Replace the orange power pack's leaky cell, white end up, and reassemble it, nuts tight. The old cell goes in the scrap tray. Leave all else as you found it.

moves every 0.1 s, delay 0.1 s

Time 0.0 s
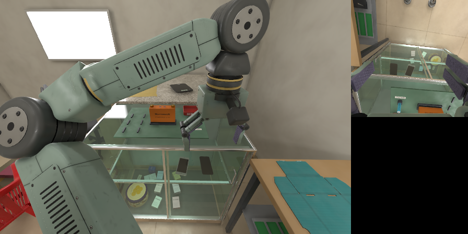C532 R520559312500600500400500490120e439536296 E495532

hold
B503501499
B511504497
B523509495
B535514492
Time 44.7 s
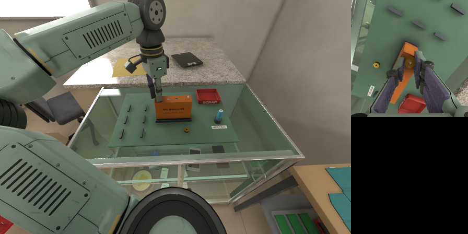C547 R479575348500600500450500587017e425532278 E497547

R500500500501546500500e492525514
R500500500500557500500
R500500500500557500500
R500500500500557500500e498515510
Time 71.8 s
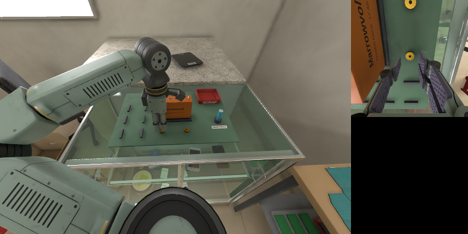C547 R482591330500600500506500400033e414552274 E497547

R502451504
R509458515
R517470528500500500523
R522484537
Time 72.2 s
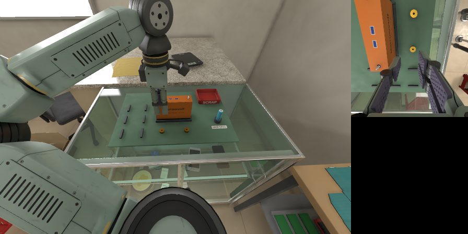C547 R485572334500600500506500400033e419542277 E497547

R523495538
R518503529
R511505518
R504504509
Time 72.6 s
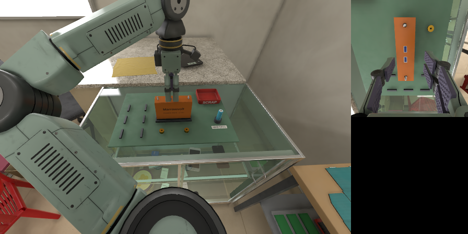C547 R493570347500600500506500400056e428537290 E497547

hold
hold
hold
R501507500
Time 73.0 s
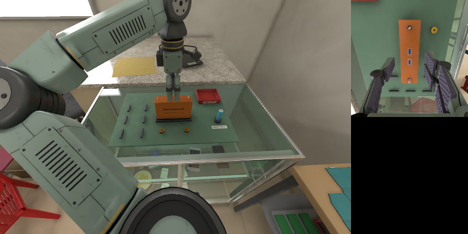C547 R493571349500600500506500400056e429538292 E497547

R501514500
R500520500
R499523500
R500521500
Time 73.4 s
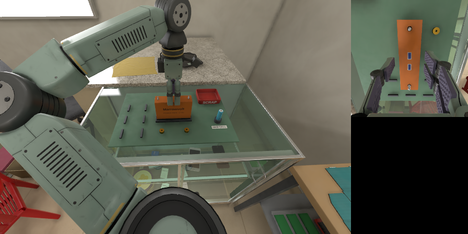C547 R494577349500600500506500400056e428540292 E497547

R500515500
R500508500
hold
hold
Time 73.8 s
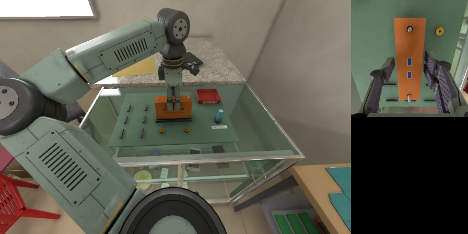C547 R494582349500600500506500400056e427543292 E497547

R500500500500500500480
hold
hold
hold
hold
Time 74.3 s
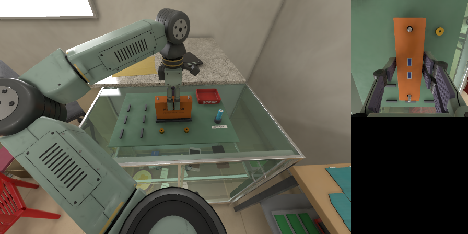C547 R494583349500600500506500400045e426543292 E497547

hold
hold
R500499500500500500495
hold
hold
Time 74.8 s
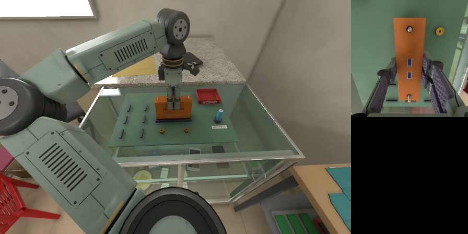C547 R494582349500600500506500400040e426543292 E497547

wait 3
R500495500
R500488500
R500479500
R500473500
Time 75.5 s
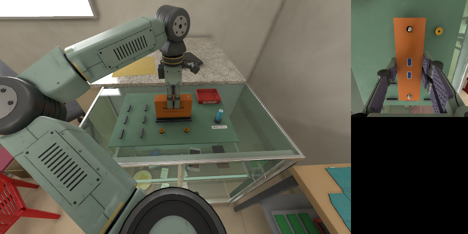C547 R494580349500600500506500400040e427542292 E497547

R500467500
R500464500
R500462500
R500463501
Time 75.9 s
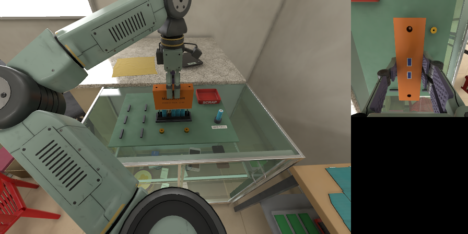C547 R494565349500600500506500400040e431534292 E497547

R500470510
R499478521
R498489535
R498499545500500500500
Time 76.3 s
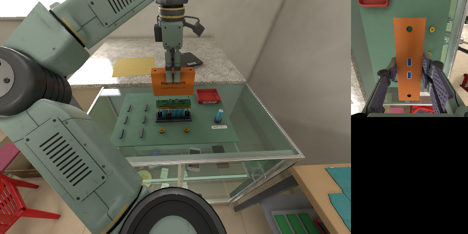C547 R493554353500600500506500400040e436531295 E497547

R498513547
R498526540
R499539525e498516510
R500548511
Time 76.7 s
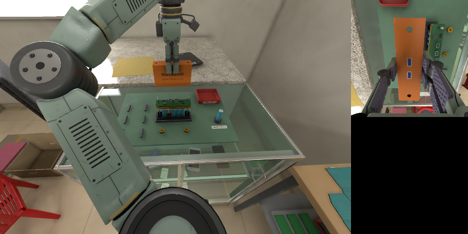C547 R492558371500600499506499400040e443533305 E497547

R499551502
R499546500
R500535500
R501524500
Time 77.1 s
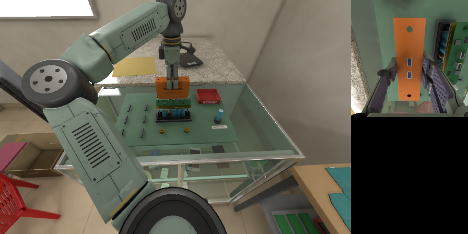C547 R492578374500600500506500400040e438542306 E497547

R500512500
hold
hold
hold
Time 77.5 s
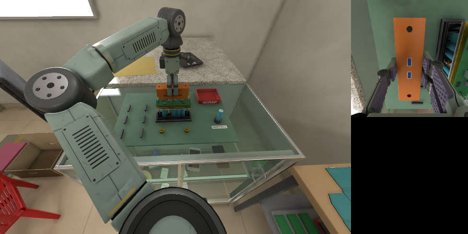C547 R492585374500600500506500400040e436545306 E497547

hold
R500503500
R500507499
R500506500
R500503500500500500512
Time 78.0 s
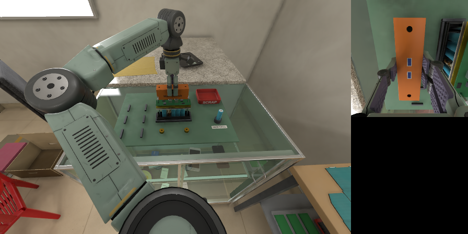C547 R492586374500600500506500400040e436546306 E497547

hold
hold
hold
hold
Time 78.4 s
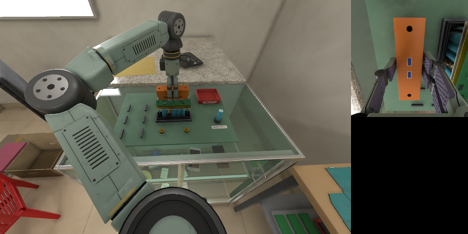C547 R492587374500600500506500400050e436546306 E497547

hold
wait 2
R500491500
R500481499
R501469496
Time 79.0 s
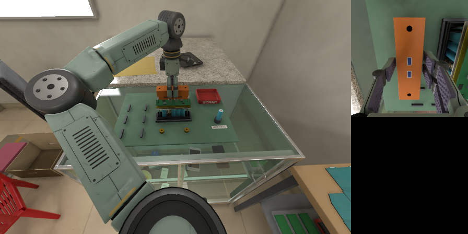C547 R492584374500600500506500400052e437544306 E497547

R501464490
R502471475
R501485461500500500496
R501495455
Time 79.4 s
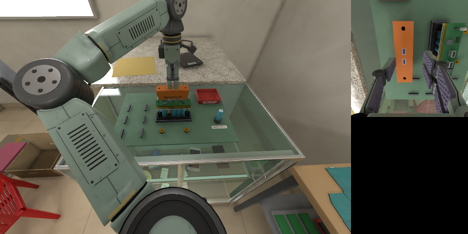C547 R493572366500600500506500400052e435538300 E497547

R502499457
R502500466
R501501478
R501501489
